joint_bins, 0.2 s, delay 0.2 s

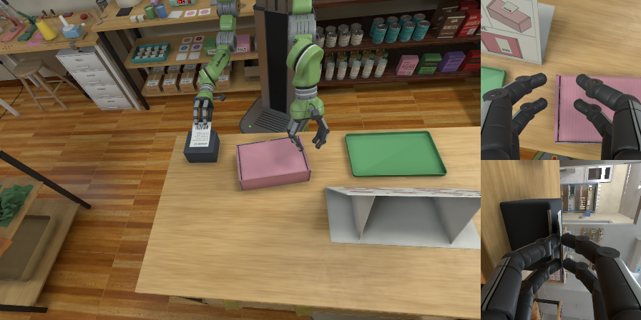R joints -19 -11 48 66 26 -25 -13, 685 48 90, 88 44 -14, 13 6 99, 0, tips 18 -7 147, 18 7 147, -18 9 147, -18 -6 147. L joints 24 36 64 18 32 -113 139, 665 491 186, 34 27 -90, 61 -79 0, 35, tips 19 26 147, 18 -25 147, -18 -26 147, -18 26 146. Torso joints 630. Base. Camera 1128 636 829, -40 -39 -83, -52 84 -14

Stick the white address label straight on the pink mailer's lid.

128 126 136 131 125 117 137 0 128 128 128 128 128 128 128 128 128 128 128 128 128 128 127 128 128 128 128 73 128 128 128 128 128 128 128 128 128 128 128 128 128 128 128 128
